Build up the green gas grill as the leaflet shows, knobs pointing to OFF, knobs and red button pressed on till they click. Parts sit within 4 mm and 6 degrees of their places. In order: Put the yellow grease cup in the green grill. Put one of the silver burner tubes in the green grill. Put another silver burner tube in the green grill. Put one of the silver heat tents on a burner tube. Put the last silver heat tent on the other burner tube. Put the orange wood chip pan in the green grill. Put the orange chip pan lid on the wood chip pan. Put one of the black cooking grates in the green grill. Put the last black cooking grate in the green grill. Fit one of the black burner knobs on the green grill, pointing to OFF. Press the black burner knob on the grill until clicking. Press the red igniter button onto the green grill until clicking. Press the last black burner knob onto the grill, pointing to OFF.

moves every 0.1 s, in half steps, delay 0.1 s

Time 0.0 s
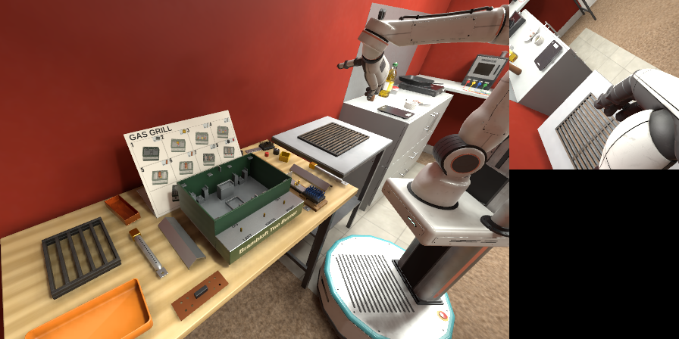C534 R610548506478546586591542501136t521485675i530648677m506649678r482650673l460647646e690501418

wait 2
Ri501500500m501500500r500485502l500497502
Ri503500500m502500500r501441491l502469509
Rm503500500r502417458l509424494
Ri502501500r503433425l510416453
Rr502472437l506450436
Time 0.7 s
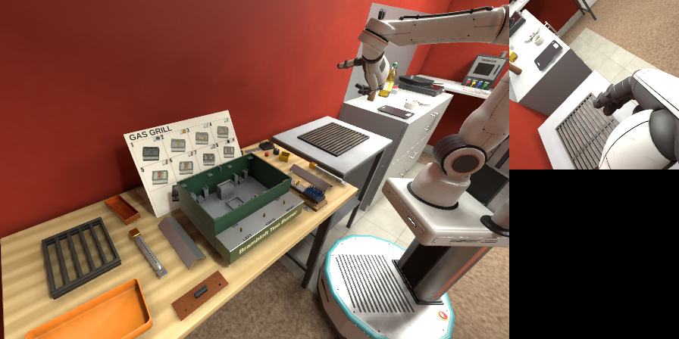C534 R610548506478546586591542501136t521485675i533648677m508649678r484570643l467584648e690501418

Rl501488453
Rl500502481
Rr500500497l501501494
Rl501500497 B501502499
Rl501501498 B503506495
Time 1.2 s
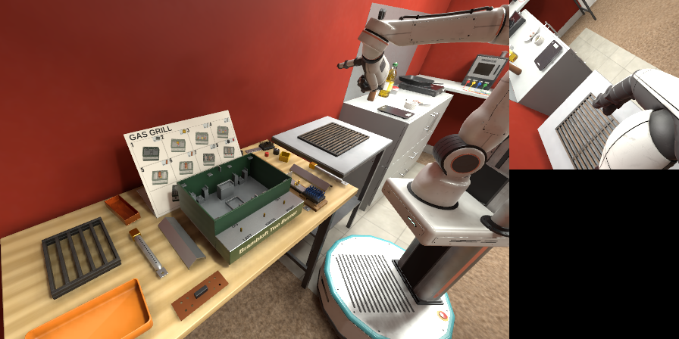C534 R610548506478546586591542501136t521484675i533648677m509649678r485557594l470555586e690501418

B506512489
B508519484
B511525480
B514531475
B517536470
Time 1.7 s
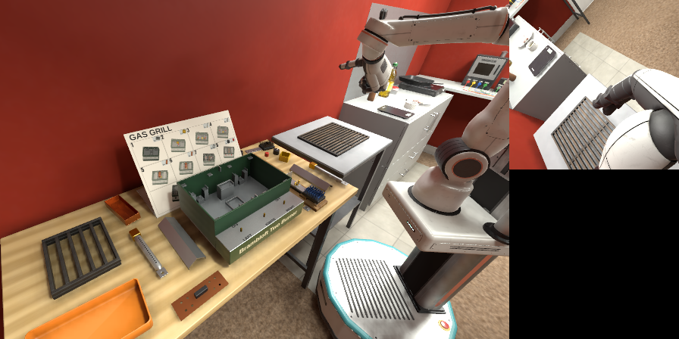C534 R611548502483546587591542496136t521484675i533648677m509649678r486557593l470556585e687501411

B520541466
B522545463
B524550458
B526553455
B528556452
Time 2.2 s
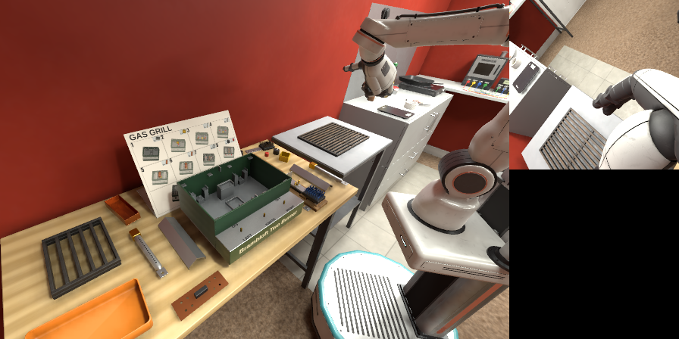C534 R612548488496546588589542483136t521484675i533648677m509649678r486557593l470556585e675501388

B529558450
B530561449
B531563447
B532564446
B532564446
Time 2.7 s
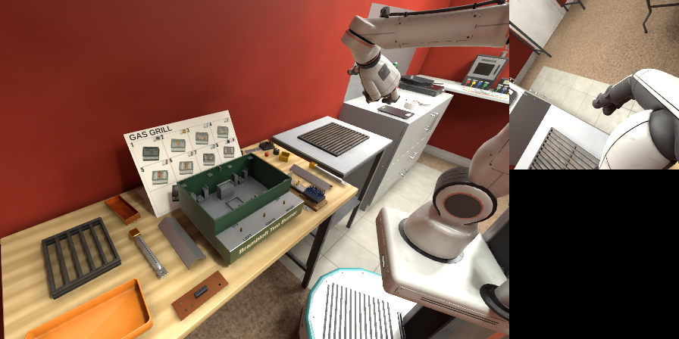C534 R610548470513546588584542466136t521484675i533648677m509649678r486557593l470556585e652501360

B531563447
B531562447
B531561448
B530560449
B528557452
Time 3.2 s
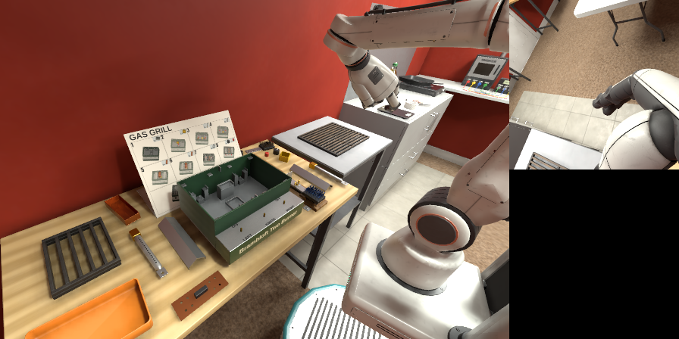C534 R604548452531546583575542449136t521484675i533648677m509649678r486557593l470556585e623501336

B526553455
B524550457
B522546461
B520542465
B518538469
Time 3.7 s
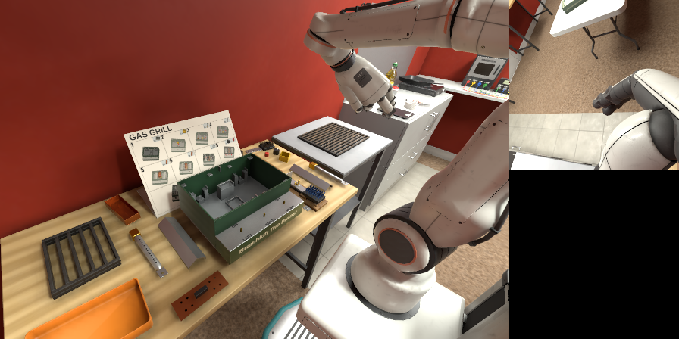C534 R597548438544546577566542437136t521484675i533648677m509649678r486557593l470556585e596501320

B515533473
B513527477
R503500501 B510520483
B506514488
B503508493
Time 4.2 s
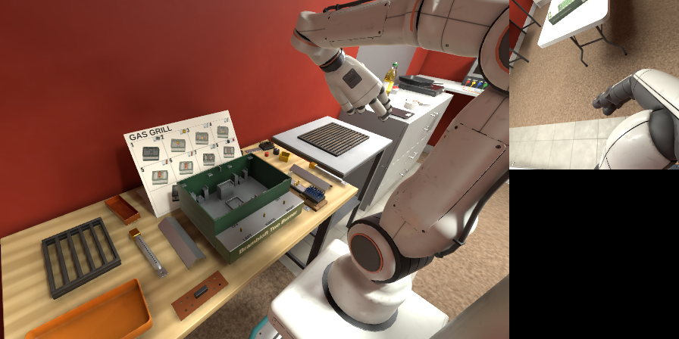C534 R591548432550546573560541432136t521484675i533648677m509649678r486557593l470556585e579501314

hold
hold
R501506506496490495500t500502501i501498501m500498500
R497512512490480489500t500507502i501492501m500493500
R493520517487472486500t500512501i500488500m500488500
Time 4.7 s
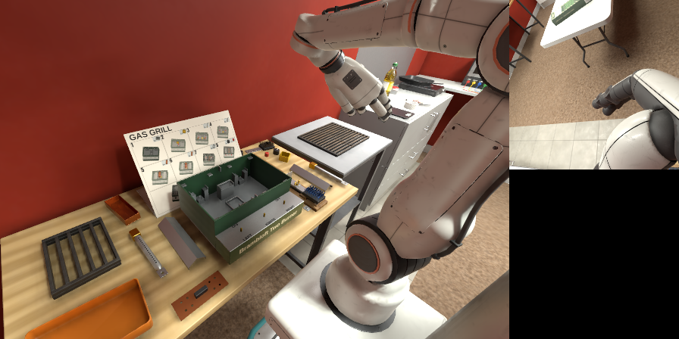C534 R591549432548547574564538434136t521485676i534646678m509648678r486557593l470556585e577501313

R490526520485468483500t500513501i500489500m500488500
R491526522483464479500i500490500m500488500
R490526525482464480500i500488500m500488500
R488528526480464481500i500489500m500488500
R489530528482464480500t500502498i500490500m500488500
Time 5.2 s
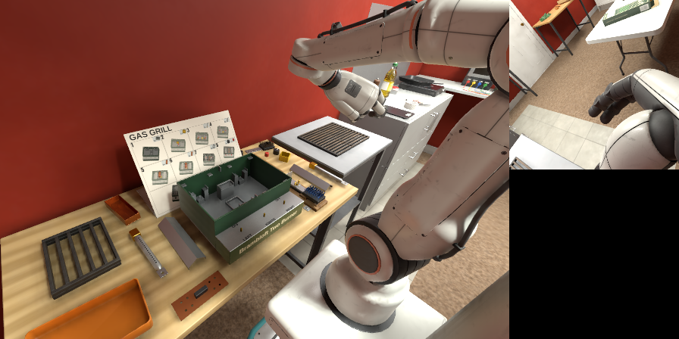C534 R588556439533552579587515454103t522501678i534625678m509627678r486557593l470556585e578501311

R489530528481464478500t500508499i500489500m500488500
R487530528481464478500t500510500i500489500m500488500
R485528529481464478500t500511500i500495500m500495500
R486528531481464478500t500511500i500495500m500495500
R486530531479466479500t500511500
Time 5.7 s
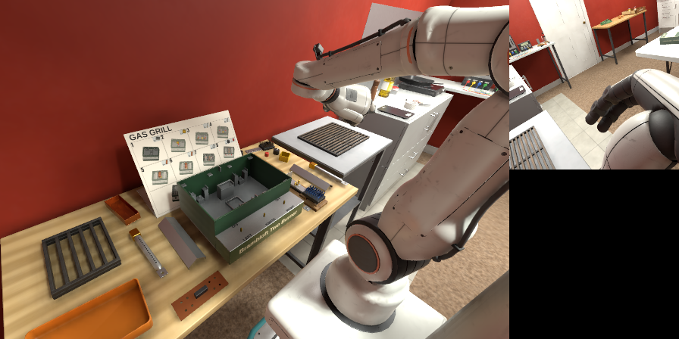C534 R583565447518562577598490486077t521513677i534611678m509611678r486557593l470556585e578501310

R486532531479466479500t500499500i500499500m500499500
R486532531481466478500t500510499i499493499m500493499r500501498l500500498
R484532532481466478500t500502500i500499500m500499500r500500501l500499500
R483532535481466478500t500505500i500501500r500500501
R484532536481464478500l501500501
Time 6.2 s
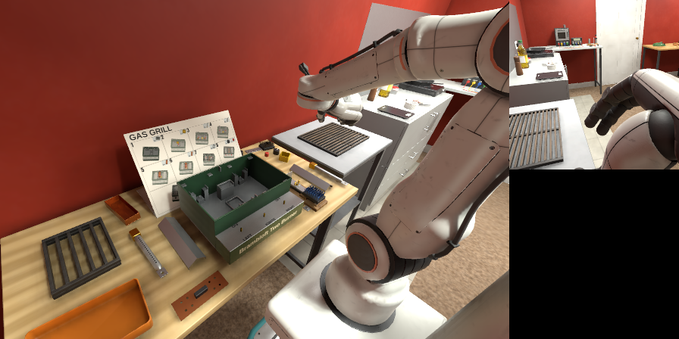C534 R578575456508574567593470521061t521523677i533606678m509606678r486557593l469555584e576501312

R484532536481464478500
R484534536482466477500
R482534537483466479500
R481534538483464479500
R482532535483464479500
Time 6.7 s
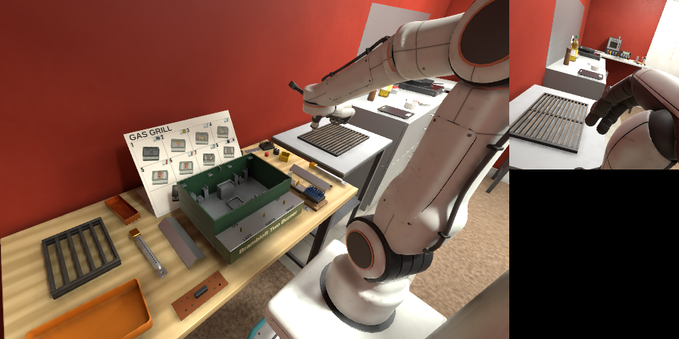C534 R573585466505584554572460556062t521524677i533608678m509608678r486557594l470555585e573500319

R482534535482464477500
R482534537485464478500
R481534538486462480500
R482534535486462480500
R482534535486462480500
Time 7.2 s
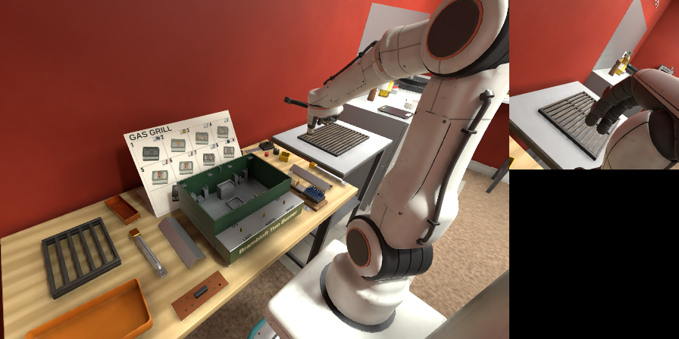C534 R568596475506591541538460583062t521524677i533608678m509608678r486557594l470555585e571500330

R482534537487462482500
R482534535489462481500
R482534535490460480500
R480534536491460482500
R482532535490460485500
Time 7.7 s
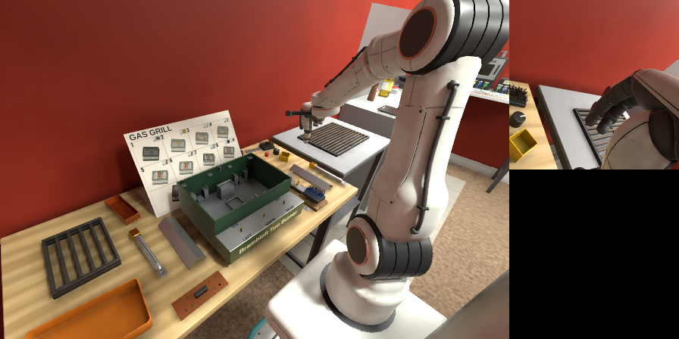C534 R563607484511594532497468595062t521524677i533608678m509608678r486557594l470555585e570503343

R481530534492460484500
R481526534494460483500
R479522535495462485500
R481522534496462487500
R482524533498462486500
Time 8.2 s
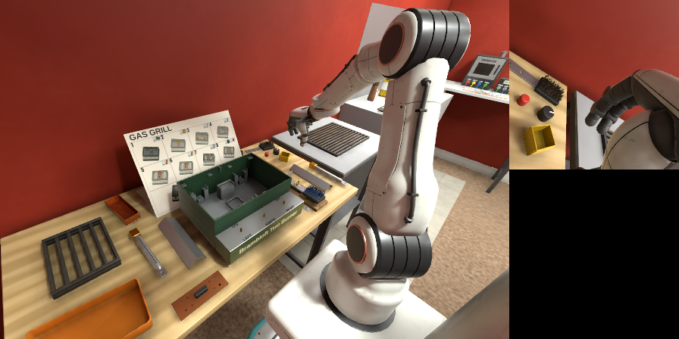C534 R558617493516595529458480589062t521524677i533608678m509608678r486557594l470555585e571507357

R484524532498462487500
R482526531498462487500
R483528530498462487500
R483528530501462488500
R485528529501460488500
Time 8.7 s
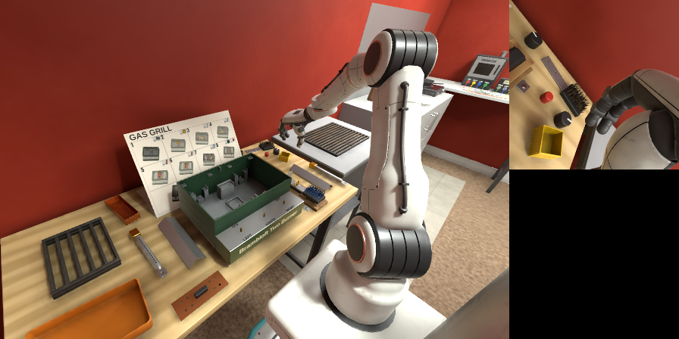C534 R554626501518593532427491567062t521524677i533608678m509608678r486557594l470555585e572515371

R486526527502462490500
R487524524503466492500
R489522519503472492500
R493516512504478494500
R495508509503486496500
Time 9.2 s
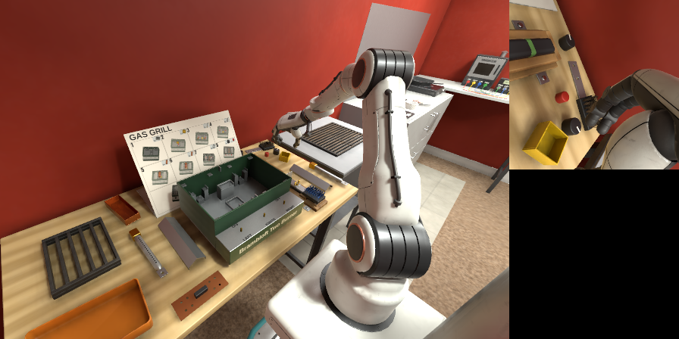C534 R550633509516591538409499540062t521524677i533608678m509608678r486557594l470555585e572524383

R499502503501494497500
R499498498500498500500
hold
hold
hold
hold
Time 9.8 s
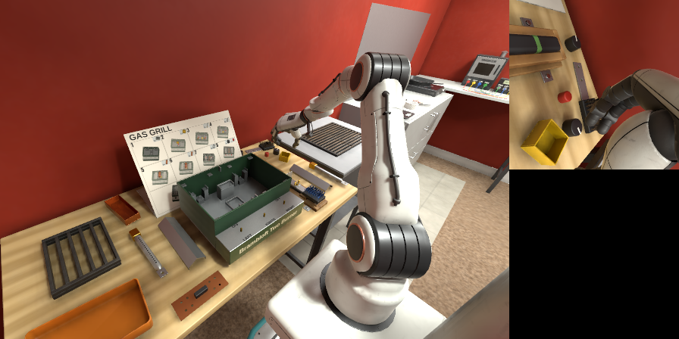C534 R549634509515591539407500536062t521524677i533608678m509608678r486557594l470555585e572526385

hold
R500496496
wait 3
R498510483
R498524468500502500500
R496532464
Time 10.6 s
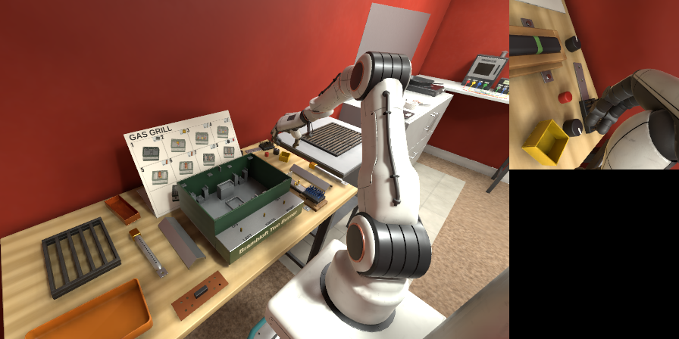C534 R549635508515591539407500536062t521524677i533608678m509608678r486557594l470555585e572525384

R497530470
R499530480499500498500
R499528489
R499526494
R501522497
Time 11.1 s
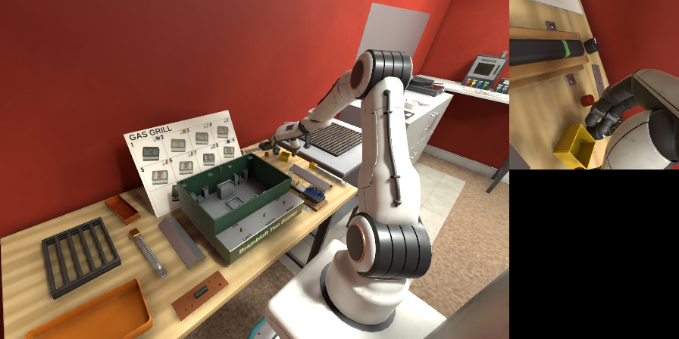C534 R548644502516591539407500537062t521524677i533608678m509608678r486557594l470555585e572525384

R501512497
R501502497
hold
Rt500504500i500497500m500497500
Rt500506500i500495500m500495500
